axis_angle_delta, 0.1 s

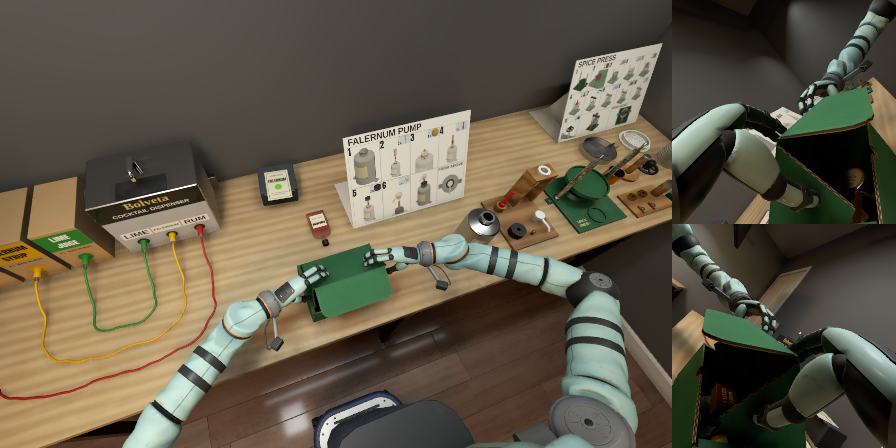R 493 -90 1023, 13 70 -71, 32 64 69, 60, tips 12 3 104, 18 75 106, 3 76 105. L 491 72 1031, 15 -68 -71, -35 64 -69, 71, tips 13 3 104, 18 -80 105, 3 -81 106. Base. Camera 226 150 1797, 47 -20 -86, -33 -94 5

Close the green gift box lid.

right position: 0.0 0.0 0.0; rotation: -0.61 0.62 0.49 0.8; gripper: 5.7; thumb: 0.0 0.2 0.0; index: 0.0 -0.2 0.0; middle: 0.0 0.0 0.0
left position: 0.0 0.0 0.1; rotation: 0.62 0.54 -0.57 0.5; gripper: 7.2; thumb: 0.1 0.0 0.0; index: 0.0 -0.1 0.0; middle: 0.0 0.0 0.0
base: 0.0 0.0 0.0
